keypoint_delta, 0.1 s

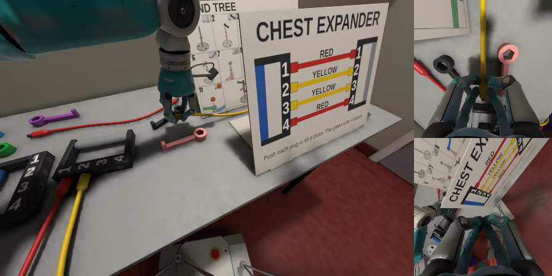R 183 -57 206, -8 98 18, 22 20 -96, 0, tips 0 -7 122, 8 0 122, 0 7 121, -8 0 122. L -77 237 293, -10 99 -3, 92 9 -38, 16, tips 0 13 122, 12 0 122, 0 -16 122, -17 0 122. Base. Head -8 48. Camera 294, 0 74 67, 100 0 0

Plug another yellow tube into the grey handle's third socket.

R500500500501501495499499504t500502499i495500498m500498499r505500498 L495466491486500512515502504t500483490i476500484m500525485r524500486 B500500500 E501500
